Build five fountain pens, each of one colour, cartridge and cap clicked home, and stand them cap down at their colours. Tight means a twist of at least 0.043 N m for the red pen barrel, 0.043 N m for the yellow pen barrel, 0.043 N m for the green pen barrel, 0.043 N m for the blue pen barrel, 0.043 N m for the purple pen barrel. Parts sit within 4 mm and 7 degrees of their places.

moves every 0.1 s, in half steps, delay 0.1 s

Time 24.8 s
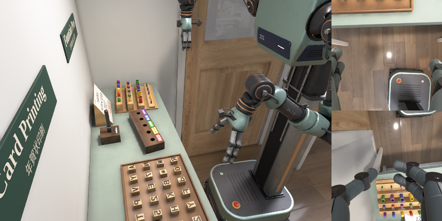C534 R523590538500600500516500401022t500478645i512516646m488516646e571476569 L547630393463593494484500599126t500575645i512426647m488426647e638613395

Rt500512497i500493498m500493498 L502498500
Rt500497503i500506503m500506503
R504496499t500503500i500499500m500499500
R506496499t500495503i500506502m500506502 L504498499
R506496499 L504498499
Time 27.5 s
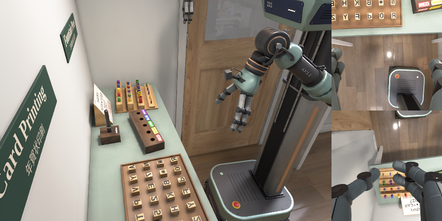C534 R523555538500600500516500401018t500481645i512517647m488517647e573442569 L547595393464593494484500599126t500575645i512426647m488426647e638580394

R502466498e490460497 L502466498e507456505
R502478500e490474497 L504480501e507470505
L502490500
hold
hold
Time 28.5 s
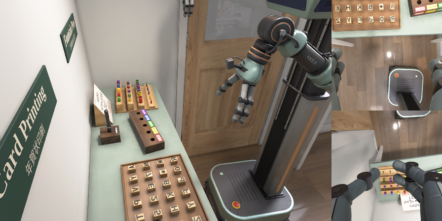C534 R523548538500600500516500401018t500481645i512517647m488517647e571434569 L547588392464593494484500599126t500575645i512426647m488426647e638572394

B528518508
B538525510
B547530512
B553534514
B556536515
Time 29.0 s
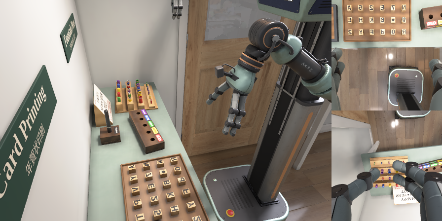C534 R506548520500600500520500402018t500481645i512517647m488517647e555434555 L535588376464593493480500598126t500575645i512426647m488426647e627572382

B557537515
B554535515
B552534514
B546530513
B540526511
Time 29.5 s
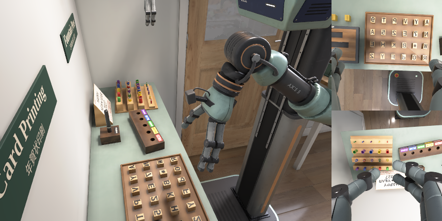C534 R478548490500600500525500403018t500481645i512517647m488517647e527434528 L515589347464593491475500597126t500575645i512426647m488426647e608572359

B530519508
B520512505
B509505502
hold
hold
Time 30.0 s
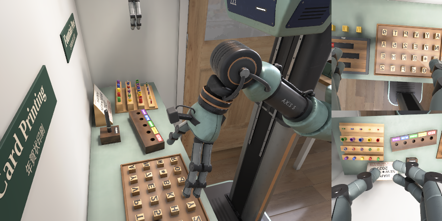C534 R467548476500600500527500404018t500481645i512517647m488517647e513434514 L507589334465593491473499596126t500575645i512426647m488426647e599572346

hold
hold
hold
hold
hold
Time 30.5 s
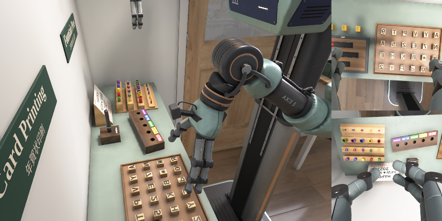C534 R468548478500600500527500404018t500481645i512517647m488517647e513434513 L507588335464593490473500596126t500575645i512426647m488426647e598572347

hold
hold
hold
hold
R499500494498500500500
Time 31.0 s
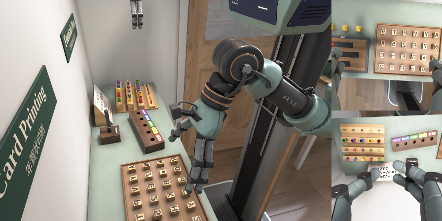C534 R468548478500600500527500404018t500481645i512517647m488517647e513434514 L508588336464593490473500596126t500575645i512426647m488426647e598572347

R500502488494500499500
R503504482488498500500
R504506476484498502500
R502508470477498503500
R499508464473498504500
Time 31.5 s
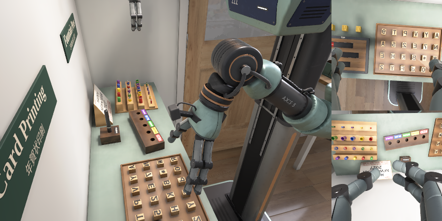C534 R468550473500600490528491404018t500481645i512517647m488517647e512436515 L508588335464593490473500596126t500575645i512426647m488426647e598572347

R496508457469498505500
R493506452467500507500
R490504448464502509500
R484500447460504512500
R475494452459506516500
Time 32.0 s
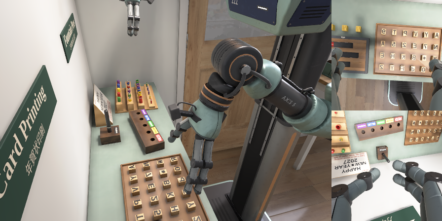C534 R465551460494592462529466411018t500481645i512517647m488517647e511442522 L508588335464593490473500596126t500575645i512426647m488426647e598572347

R468492457459510518500
R461490466463516521500
R453490477464522525500
R449492492468526526500
R446496508472532526500
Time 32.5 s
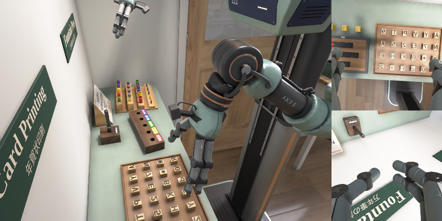C534 R454549451472572436527442423018t500481645i512517647m488517647e510454533 L508588335464593490473500596126t500575645i512426647m488426647e598572347

R441504528480538525500
R444516548489544523500e516570543 Le498500502
R452528568497548518500e525582546
R465548586507552509500e532588545
R483564599516552502500
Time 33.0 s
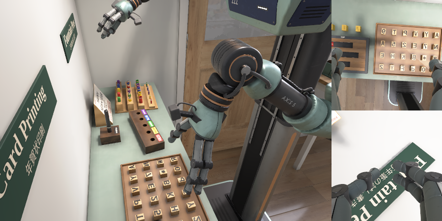C534 R439553462437556446511437423018t500481645i512517647m488517647e513473545 L508588335464593490473500596126t500575645i512426647m488426647e598572347

R508582608524552491500
R534594610529548482500e542582529
R558604612535540471500e547584525
R577604605538532463500e548576519
R585592592539520457500e543566512
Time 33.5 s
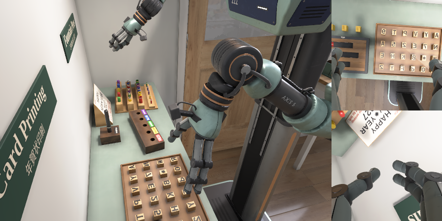C534 R445578491433573489469459414018t500481645i512517647m488517647e523495553 L508588335464593490473500596126t500575645i512426647m488426647e598572347

R582574573535506457500e535556507
R564554556530494462500e532546503
R542534543527482468500e524538500
R524522532522476473500
R517514525518474476500
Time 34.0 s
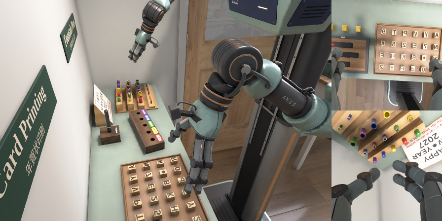C534 R461595507460591511464495407018t500481645i512517647m488517647e533509555 L508588335464593490473500596126t500575645i512426647m488426647e598572347

R515514520514472476500
R516512516511470477500
R517512511507468477500
R517510507505468479500
R518512503501470478500
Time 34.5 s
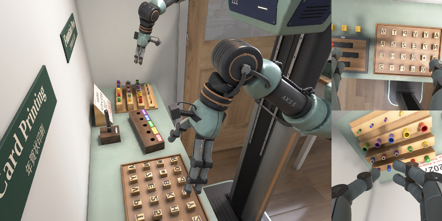C534 R465599512477596512490510401018t500481645i512517647m488517647e536517554 L508588335464593490473500596126t500575645i512426647m488426647e598572347

R518510499499470480500
R519508497497470481500
R517508494496470483500
R515506492494472485500
R516504490492474485500
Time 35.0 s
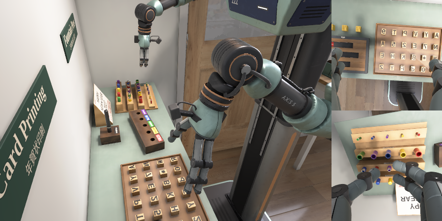C534 R469602511491599505519507402018t500481645i512517647m488517647e537523552 L508588335464593490473500596126t500575645i512426647m488426647e598572347

R516504490492474487500
R514504488492476489500
R512502488493478491500
R512500490493480493500
R510500489493484493500
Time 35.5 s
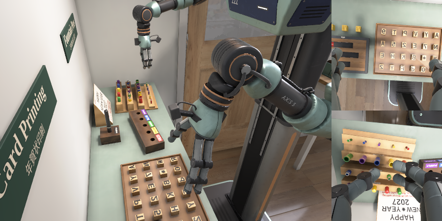C534 R473604508501600497540497408018t500481645i512517647m488517647e538528550 L508588335464593490473500596126t500575645i512426647m488426647e598572347

R509500493493486493500
R507500493495488495500
R505498495496492497500
R505498495496494499500
hold
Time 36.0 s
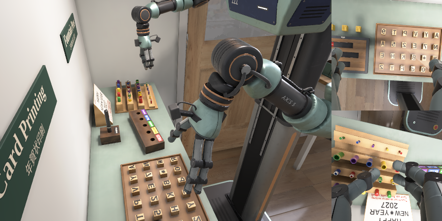C534 R474604506507600493549490413018t500481645i512517647m488517647e538530549 L508588335464593490473500596126t500575645i512426647m488426647e598572347

hold
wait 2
R502498498
R500498498
hold
hold
